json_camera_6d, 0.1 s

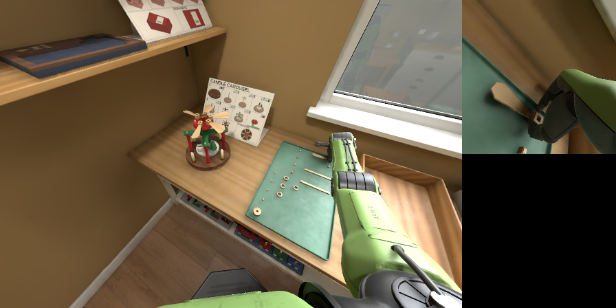R 528 23 818, 21 75 63, 50 -63 59, 13, tips 15 27 124, 15 66 125, 7 44 75, -10 41 66. Base. Camera 642, 0 -68 -73
{"arm": {"position": [0.528, 0.023, 0.818], "rotation": [-0.841, -0.190, 0.507, 0.500, -0.634, 0.591], "gripper": 0.013, "thumb": [0.015, 0.027, 0.124], "index": [0.015, 0.066, 0.125], "middle": [0.007, 0.044, 0.075], "ring": [-0.010, 0.041, 0.066]}, "base": [0.000, 0.000, 0.000]}

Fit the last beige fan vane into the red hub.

{"arm": {"position": [0.528, 0.023, 0.819], "rotation": [-0.841, -0.190, 0.507, 0.500, -0.634, 0.591], "gripper": 0.014, "thumb": [0.015, 0.027, 0.124], "index": [0.015, 0.066, 0.125], "middle": [0.006, 0.044, 0.075], "ring": [-0.010, 0.040, 0.065]}, "base": [0.000, 0.000, 0.000]}
